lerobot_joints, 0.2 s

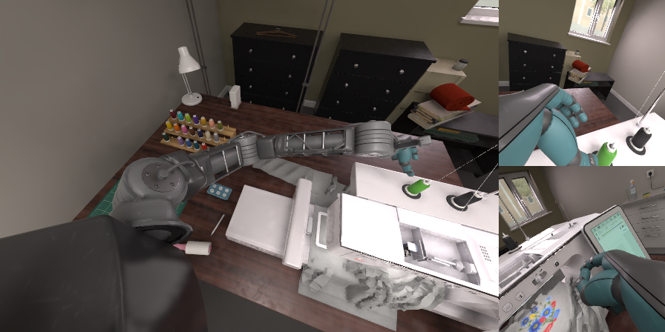R joints 40 56 -55 99 -121 22 -108, 624 -180 285, 20 81 -56, 97 -23 1, 0, tips 32 78 94, 29 110 121, 6 40 64, -9 37 58. L joints 50 38 -35 98 26 -68 97, 717 221 443, 53 -54 -65, -72 -70 -1, 50, tips 15 -14 124, 24 -79 125, 6 -79 125, -10 -41 66. Torso joints 452. Base. Camera 179 69 846, 15 55 -82, 97 -26 0
{"right_j1.pos": 39.9, "right_j2.pos": 56.1, "right_j3.pos": -54.7, "right_j4.pos": 99.4, "right_j5.pos": -120.6, "right_j6.pos": 21.8, "right_j7.pos": -108.0, "right_grip.pos": 0, "right_thumb_x.pos": 32.3, "right_thumb_y.pos": 77.9, "right_thumb_z.pos": 94.3, "right_index_x.pos": 29.1, "right_index_y.pos": 109.6, "right_index_z.pos": 121.1, "right_middle_x.pos": 5.5, "right_middle_y.pos": 40.4, "right_middle_z.pos": 64.0, "right_ring_x.pos": -9.5, "right_ring_y.pos": 37.3, "right_ring_z.pos": 58.2, "left_j1.pos": 49.6, "left_j2.pos": 37.6, "left_j3.pos": -35.4, "left_j4.pos": 97.6, "left_j5.pos": 25.7, "left_j6.pos": -67.7, "left_j7.pos": 96.9, "left_grip.pos": 52, "left_thumb_x.pos": 15.3, "left_thumb_y.pos": -14.2, "left_thumb_z.pos": 124.1, "left_index_x.pos": 23.8, "left_index_y.pos": -79.0, "left_index_z.pos": 125.4, "left_middle_x.pos": 6.0, "left_middle_y.pos": -79.3, "left_middle_z.pos": 125.4, "left_ring_x.pos": -10.0, "left_ring_y.pos": -40.5, "left_ring_z.pos": 65.7, "t1.pos": 452.3, "forward.pos": 0.0, "left.pos": 0.0, "turn_left.pos": 0.0}

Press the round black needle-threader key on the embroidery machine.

{"done": true}
